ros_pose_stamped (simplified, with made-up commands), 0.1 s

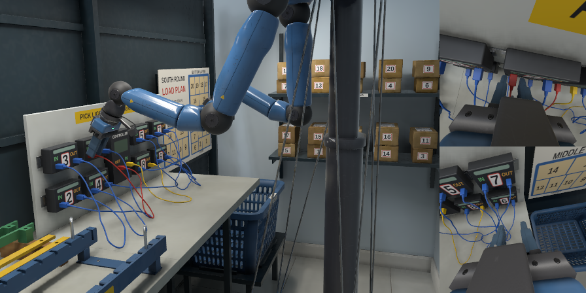R 505 -304 248, 70 0 -71, -1 -100 0, 34. L 661 236 225, 52 0 -86, -1 -100 0, 26. Base. Camera -189 1410 495, 33 -93 -19, -94 -33 -3
right_pose: {position: {x: 0.5047, y: -0.3036, z: 0.2477}, orientation: {x: 0.925, y: -0.003, z: 0.381, w: 0.000}}
right_gripper: {position: 0.0339}
left_pose: {position: {x: 0.6611, y: 0.2357, z: 0.2249}, orientation: {x: 0.964, y: -0.003, z: 0.267, w: 0.001}}
left_gripper: {position: 0.0258}
base: {forward: 0.0000, left: 0.0000, turn_left: 0.000}

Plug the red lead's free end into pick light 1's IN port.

right_pose: {position: {x: 0.5045, y: -0.3034, z: 0.2479}, orientation: {x: 0.924, y: -0.003, z: 0.381, w: 0.000}}
left_pose: {position: {x: 0.6600, y: 0.2356, z: 0.2261}, orientation: {x: 0.964, y: -0.003, z: 0.267, w: 0.001}}
